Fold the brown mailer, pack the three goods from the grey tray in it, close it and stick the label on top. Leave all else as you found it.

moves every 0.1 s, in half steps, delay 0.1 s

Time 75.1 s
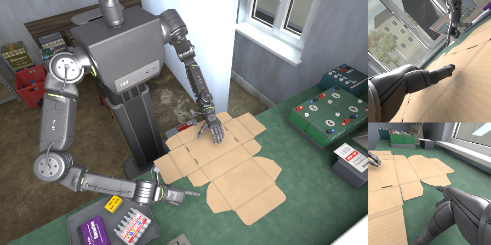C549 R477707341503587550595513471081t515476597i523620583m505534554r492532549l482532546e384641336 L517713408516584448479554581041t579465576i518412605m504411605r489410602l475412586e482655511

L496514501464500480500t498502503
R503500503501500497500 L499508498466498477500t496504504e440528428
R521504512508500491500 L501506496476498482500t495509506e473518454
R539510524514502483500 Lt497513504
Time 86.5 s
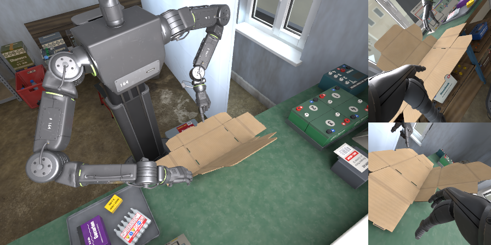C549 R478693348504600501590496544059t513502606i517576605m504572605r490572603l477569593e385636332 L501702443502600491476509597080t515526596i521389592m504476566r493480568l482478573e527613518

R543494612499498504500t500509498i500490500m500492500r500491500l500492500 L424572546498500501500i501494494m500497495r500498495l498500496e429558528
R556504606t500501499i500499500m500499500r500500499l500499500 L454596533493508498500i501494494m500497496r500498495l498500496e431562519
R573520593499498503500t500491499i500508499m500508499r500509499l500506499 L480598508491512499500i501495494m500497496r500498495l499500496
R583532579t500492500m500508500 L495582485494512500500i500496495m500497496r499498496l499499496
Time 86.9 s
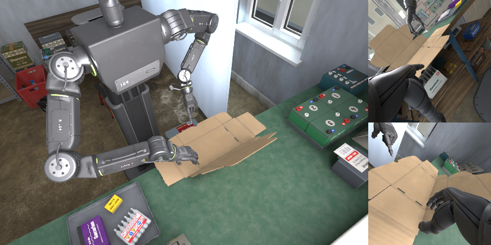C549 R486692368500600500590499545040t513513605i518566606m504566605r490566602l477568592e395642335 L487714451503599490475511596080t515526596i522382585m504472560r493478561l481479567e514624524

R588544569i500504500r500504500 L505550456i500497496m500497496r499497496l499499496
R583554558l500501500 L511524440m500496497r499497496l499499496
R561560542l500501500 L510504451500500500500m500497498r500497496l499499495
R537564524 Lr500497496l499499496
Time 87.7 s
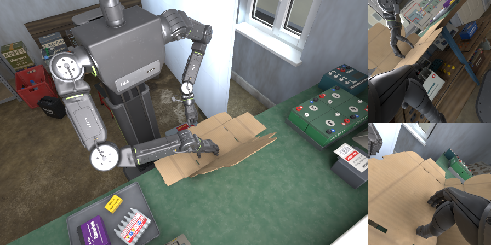C549 R507708385500600500589500545055t513505604i518573605m503572605r490574602l476576592e417652350 L488725442503599487480514597080t515526596i522380583m504466554r492470551l479477555e508635521

R495522497 L506470498500502500500l500497496
L512442498500506500500l500497497
Ri500502500m500503501 L520424492500510500500i500497496l500497497
L528422483500514500500i500495494l500497497
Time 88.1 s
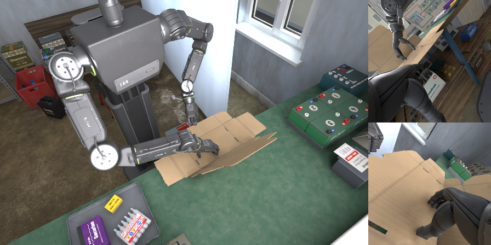C549 R507708385501600500589499545056t512504604i517572605m503572605r490574602l476576592e418652350 L489720442503599487481514597080t515526596i523381584m504466554r492468550l479474549e511632521

Rt501502501 L536426468502516499500i498495494l500497497
Ri501503500m501504501 L541432456504514501500i497495493
L539438444513504502500i495495493
Rm501505501 L535446437520492504500i493495493l501499500
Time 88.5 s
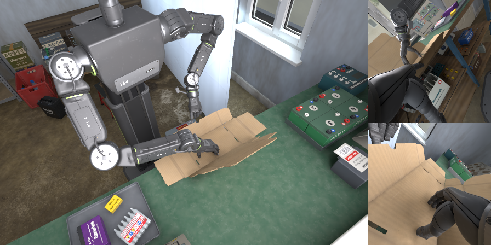C549 R507708385501600500589500545055t512504605i517572605m503572605r490574602l476576592e418652350 L494708438502599489491511599080t515526596i524382584m504466554r492468550l478470546e524623517

Rt501502500 L529458437526482504500i490495493
Ri501503500 L520470442531478505500i489495493
Ri501503500m500505501 L513480448534476508500i492495493l501500500
Rt501502500i501503500 L511486453536476510500i498495494
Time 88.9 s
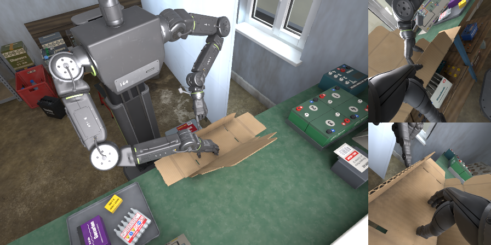C549 R507708385501600500589500545055t512505605i518573605m503572605r490574602l476576592e418652350 L499700428500600504483496598080t515526596i517382584m504466554r492468550l479469546e529626510

Rm500505501 L511490453536476510500i506495494
Ri501503500 L509496453536478510500i513496494
Rm500506501 L508506458533482511500i514496494e496564426
L508514464526486509500i514497493e514536429
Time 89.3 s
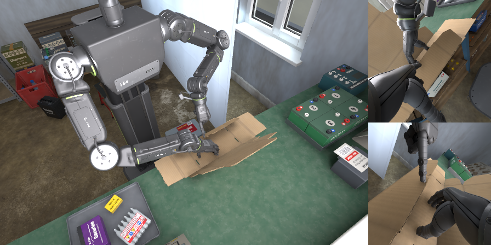C549 R507708385501600500589500545056t512505604i518573605m503573605r490574602l476576592e418652350 L501698421492596526470473592080t515526596i521377579m504466554r492468550l480469546e528640500

Rm500506502 L509516474516492505500i512497493e517514447
Rt502502501 Li510497493
Rm501506502 L505514484509500503500i506496493
Rt504503501 Li502496493
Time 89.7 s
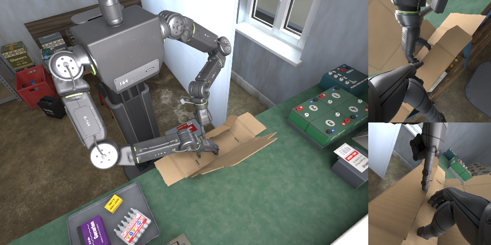C549 R507708386501600499589499545057t511504604i518575605m502573605r490574602l476576592e418652350 L501698418487594532465465587080t515526596i527378580m504466554r492468550l480469546e530642493

Ri499499500 Li498495493
Rt505503500i499498500m502507502 Li495495493
L507514487i494495493
Rt506503500 Li495495493
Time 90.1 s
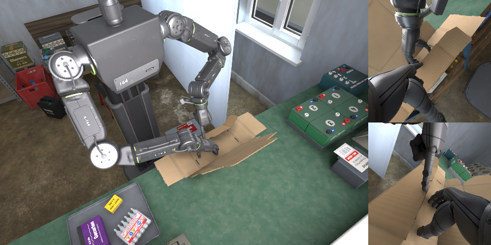C549 R507708385501600499589500545057t511505605i518575605m503573605r490574602l476576592e418652350 L500698418487594531466466588080t515526596i523379581m504466554r492468550l480469546e530642492

Rm502506501
Li499495493
Li501495493
Rt506502501 Li503496494
Rm502505502 Li505496494
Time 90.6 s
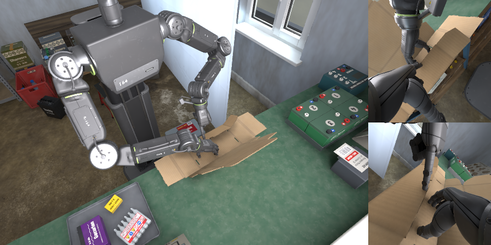C549 R507708385501600499589499545056t511506604i518574605m503574605r490574602l476576592e418652350 L500698417488594531467466588080t515526596i521380582m504466554r492468550l480469546e530642492

Li506496493
Rt507502501 Li506496493
Li506495493
Li505495495
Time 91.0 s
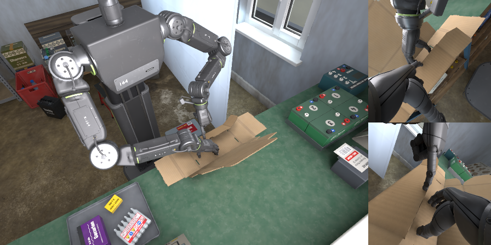C549 R507708385501600499589500545056t512505605i518574605m504574605r490574602l476576592e418652350 L501698417488594531466467588080t515526596i523381581m504466554r492468550l480469546e530642492

Rt507502500 Li503499501
Rt503503500i500498500m500501500 Li502500502
Rt501508500i500495500m500498500 Li501498498
Rt501513500i500493500m500497500 Li500497496
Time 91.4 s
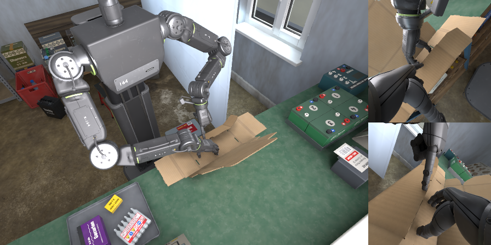C549 R507708385501600499589500545056t512505605i518573605m504573605r490574602l476576592e418652350 L501697417488594531466467588080t515526596i523381584m504466554r492468550l480469546e530642493

Rt502510500i500495500 Li500495494
Rt502507500i500497500m500498500 Li499495494
Rt502505500i500498500m500499500 Li499495494
Rt502504500i501499500 Li499495493
Rt502503500
Ri501500501m501500501 Li500495493
hold
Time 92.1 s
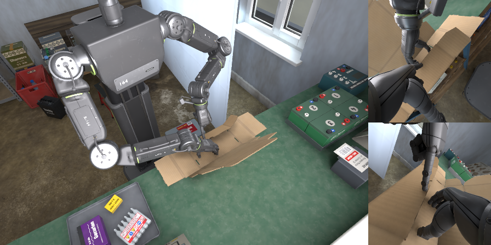C549 R507709386501600499589500545056t510504604i517572605m503573604r490574602l476576592e418652350 L500698418488594532467466588080t515526596i522380582m504466554r492468550l480469546e530642492

Rt502502501 Li501495494
hold
Ri501501500 Li503495494
Li503496493
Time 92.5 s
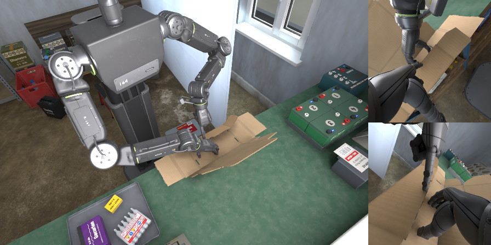C549 R507708386501600500589499545055t510504604i517572605m503573605r490574602l476576592e418652350 L500698418488594531467466588080t515526596i522380582m504466554r492468550l480469546e530642492

Li503496493
Rm500501500
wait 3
Li501495494
hold
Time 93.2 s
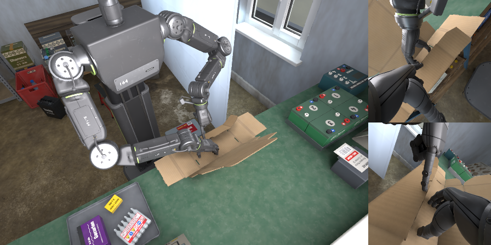C549 R507708386501600499589500545055t510505604i517572605m503573605r490574602l476576592e418652350 L501698418487594532467466588080t515526596i523380582m504466554r492468550l480469546e530642492

Li500495494
Li500495493
hold
hold
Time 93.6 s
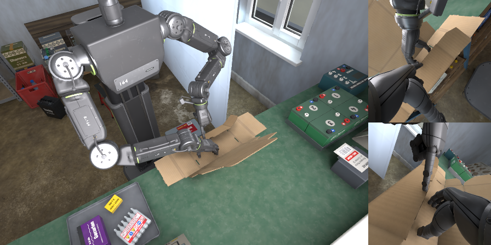C549 R507708386501600499589500545055t510505605i517572605m503573605r490574602l476576592e418652350 L500698418488594532467466588080t515526596i522380582m504466554r492468550l480469546e530642492

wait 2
Li501495494
hold
Li502495494
Li502496493
Li503496493
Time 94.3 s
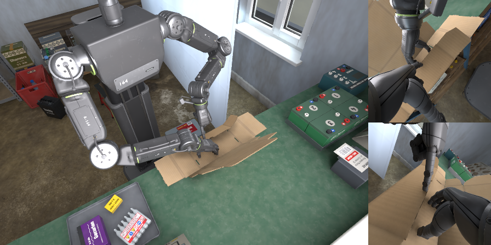C549 R507708386501600499589500545055t510505605i517572605m503573605r490574602l476576592e418652350 L500698418488594531467466588080t515526596i522380582m504466554r492468550l480469546e530642492

hold
hold
hold
Li501495494
hold
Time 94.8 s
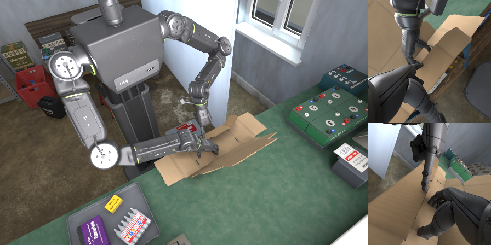C549 R507708386501600499589500545055t510505605i517572605m503573605r490574602l476576592e418652350 L501698418487594532467466588080t515526596i523380582m504466554r492468550l480469546e530642492

hold
Li500495493
Li500496493
hold
Li501496493
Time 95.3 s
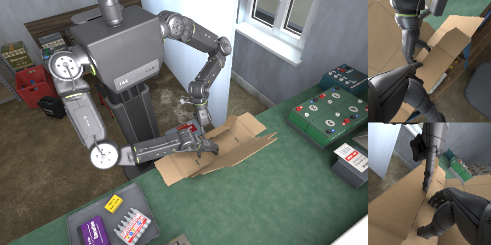C549 R507708386501600499589500545055t510505605i517572605m503573605r490574602l476576592e418652350 L500698417488594531467466588080t515526596i522380582m504466554r492468550l480469546e530642492

Li501495494
Li501499501
Li500504507
Li500505507
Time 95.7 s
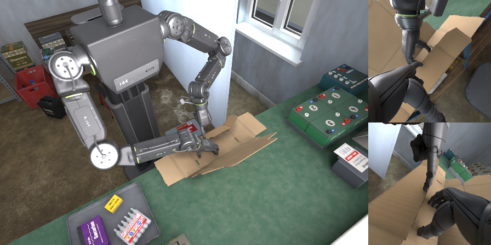C549 R507708386501600499589500545055t510505605i517572605m503573605r490574602l476576592e418652350 L501697417488594531467466588080t515526596i522381582m504466554r492468550l480469546e530642492

Li501504505
Li501501501
Li501498498
Li501495494
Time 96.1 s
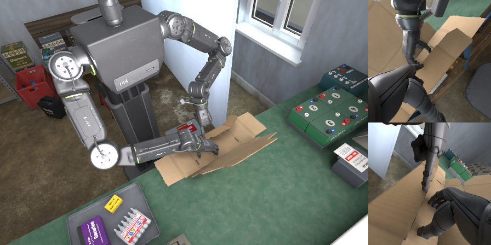C549 R507708386501600499589500545055t510505605i517572605m503573605r490574602l476576592e418652350 L501697417488594531467467588080t515526596i522382585m504466554r492468550l480469546e530642492

Li501495494
L507516496511498503500i501495494
L505510511499506498500i501495494
L502504527488516495500i501495494
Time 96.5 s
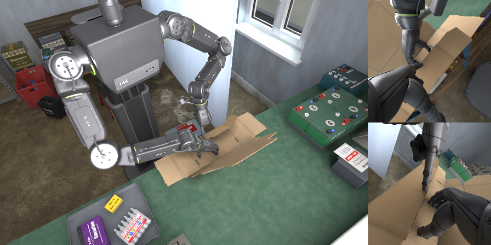C549 R507708386501600499589500545055t510505605i517572605m503573605r490574602l476576592e418652350 L501698418488594531467467588080t515526596i523380582m504466554r492468550l480469546e530642492

L504502532479524494500i500496493
L504502532475530493500i499496493
L504504532471532494500i499496493
L502508535471532494500i499496493
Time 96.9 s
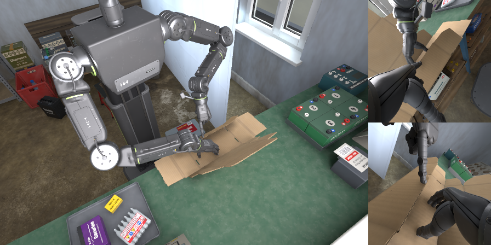C549 R507708385500600500589500545056t512504605i518572605m503573605r490574602l476576592e418652350 L502698423496598518480482596080t515526596i523376577m504466554r492468550l480469546e532633501

L501510537470534497500i499496493
L498514540472534498500
L494520550477536501500i501497495
L492526555486536502500i502499498
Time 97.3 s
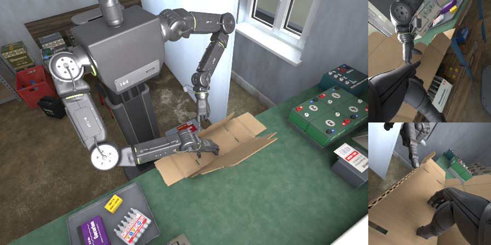C549 R507708385500600500589500545056t511504605i518572605m503573605r490574602l476576592e418652350 L502700429501600500501500600080t515526596i522373572m504466554r492468550l480469546e533620509

L492522542492526502500i502503505
Li501507510
L500504506i499507510
hold
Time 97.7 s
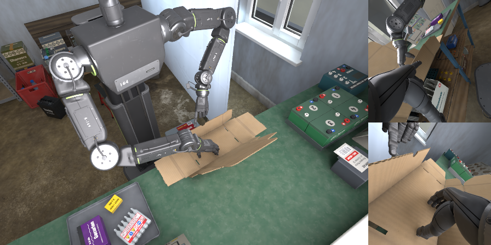C549 R507708385500600500589500545056t511504605i518572605m503573605r490574602l476576592e418652350 L501703436500600494515506599080t515526596i524377578m504466554r492468550l480469546e534613511

hold
L540502515511512496500
L582502529522524491500
L610500539527530487500
